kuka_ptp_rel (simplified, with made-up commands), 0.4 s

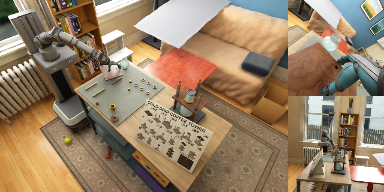R joints -11 57 24 75 16 25 -61, 527 325 96, 0 0 -100, 36 93 0, 73, tips 13 -2 104, 18 83 105, 4 84 105. Torso joints 586. Base. Camera 1528 -315 1063, -46 47 -75, 72 70 -1

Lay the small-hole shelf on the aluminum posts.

PTP_REL {A1 -9.41, A2 -8.52, A3 -11.47, A4 7.55, A5 2.74, A6 -7.14, A7 18.23}
GRIP(57.8)
